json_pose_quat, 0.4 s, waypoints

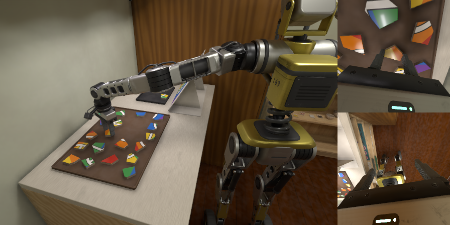R 321 -118 1258, 0 0 -100, 0 -100 0, 110. L 4 747 894, 0 0 -100, 63 78 0, 48. Base. Camera -667 423 1441, 84 5 -54, 5 -100 0
{"right": {"position": [0.321, -0.118, 1.258], "rotation": [0.000, -1.000, 0.001, 0.001], "gripper": 0.110}, "left": {"position": [0.004, 0.747, 0.894], "rotation": [0.000, 0.333, 0.943, -0.001], "gripper": 0.048}, "base": [0.000, 0.000, 0.000]}

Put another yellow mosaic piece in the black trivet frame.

{"right": {"position": [0.320, -0.117, 1.257]}, "left": {"position": [0.004, 0.747, 0.912], "gripper": 0.038}}
